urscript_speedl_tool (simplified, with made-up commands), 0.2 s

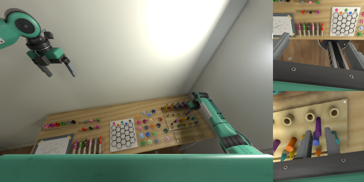R 508 810 452, -1 100 0, 98 1 17, 24. L -366 303 368, 0 100 0, 100 0 0, 110. Base. Head 0 49. Camera 902, 0 76 65, 100 0 0

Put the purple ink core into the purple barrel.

right: speedl(in_tool([0.001, -0.002, 0.018, 0.00, 0.00, 0.00]), a=5)
right: rq_move(198)
left: speedl(in_tool([0.002, 0.000, 0.001, 0.00, 0.00, 0.00]), a=5)
left: rq_move(0)
set_base([0.000, 0.000, 0.00])
set_head([0.00, 0.00])
